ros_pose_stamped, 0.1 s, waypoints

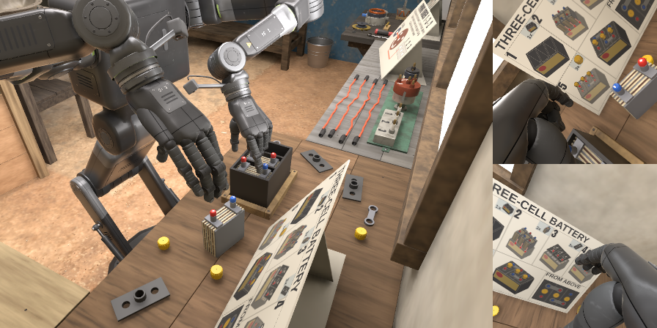R 472 -290 339, 0 0 -100, 100 0 0, 96, tips 15 -12 123, 21 106 124, 4 106 125, -13 107 122, -28 104 102. L 392 -30 174, 0 1 -100, -94 35 0, 59, tips 15 4 124, 15 -98 125, 6 -43 74, -10 -40 66, -21 -39 59. Base. Camera 780 -587 671, -46 65 -61, 81 58 2
right_pose: {position: {x: 0.4715, y: -0.2903, z: 0.3393}, orientation: {x: -0.707, y: -0.707, z: 0.001, w: 0.002}}
right_gripper: {position: 0.0960}
right_thumb: {thumb_x: 0.0149, thumb_y: -0.0120, thumb_z: 0.1231}
right_index: {index_x: 0.0211, index_y: 0.1056, index_z: 0.1242}
right_middle: {middle_x: 0.0039, middle_y: 0.1063, middle_z: 0.1253}
right_ring: {ring_x: -0.0126, ring_y: 0.1067, ring_z: 0.1216}
right_little: {little_x: -0.0282, little_y: 0.1044, little_z: 0.1022}
left_pose: {position: {x: 0.3924, y: -0.0296, z: 0.1741}, orientation: {x: -0.572, y: 0.820, z: 0.004, w: 0.005}}
left_gripper: {position: 0.0594}
left_thumb: {thumb_x: 0.0149, thumb_y: 0.0037, thumb_z: 0.1241}
left_index: {index_x: 0.0146, index_y: -0.0980, index_z: 0.1251}
left_middle: {middle_x: 0.0061, middle_y: -0.0434, middle_z: 0.0744}
left_ring: {ring_x: -0.0097, ring_y: -0.0402, ring_z: 0.0660}
left_little: {little_x: -0.0211, little_y: -0.0387, little_z: 0.0595}
base: {forward: 0.0000, left: 0.0000, turn_left: 0.000}

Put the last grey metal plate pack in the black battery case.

right_pose: {position: {x: 0.4714, y: -0.2902, z: 0.3402}, orientation: {x: -0.707, y: -0.707, z: 0.001, w: 0.001}}
left_pose: {position: {x: 0.3967, y: -0.0493, z: 0.1765}, orientation: {x: -0.470, y: 0.883, z: 0.000, w: 0.003}}
left_gripper: {position: 0.0597}
left_thumb: {thumb_x: 0.0150, thumb_y: 0.0036, thumb_z: 0.1242}
left_index: {index_x: 0.0156, index_y: -0.0987, index_z: 0.1252}
left_middle: {middle_x: 0.0061, middle_y: -0.0434, middle_z: 0.0746}
left_ring: {ring_x: -0.0098, ring_y: -0.0403, ring_z: 0.0655}
left_little: {little_x: -0.0208, little_y: -0.0386, little_z: 0.0594}
base: {forward: -0.0004, left: -0.0001, turn_left: 0.000}
